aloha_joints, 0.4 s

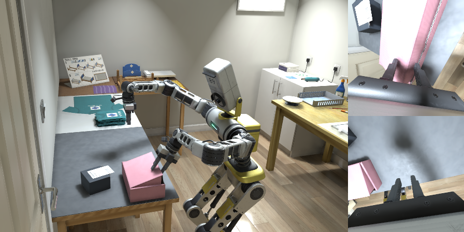R joints 117 35 -107 64 -69 99 28, 540 -260 223, 0 1 -100, 0 -100 -1, 26. L joints 106 38 -103 124 -113 80 1, 449 114 113, 53 2 -85, -85 -2 -53, 44. Torso joints 297. Base. Camera 772 1433 955, -27 -89 -38, -96 27 4
[1.849, 0.668, -1.795, 2.160, -1.980, 1.391, 0.012, 0.40, 2.042, 0.603, -1.870, 1.116, -1.209, 1.721, 0.481, 0.24, 0.297, 0.000, 0.000, 0.000]

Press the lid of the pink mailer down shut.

[1.814, 0.610, -1.716, 1.850, -1.501, 1.471, -0.320, 0.58, 2.044, 0.602, -1.873, 1.120, -1.215, 1.720, 0.485, 0.24, 0.296, 0.000, 0.000, 0.000]
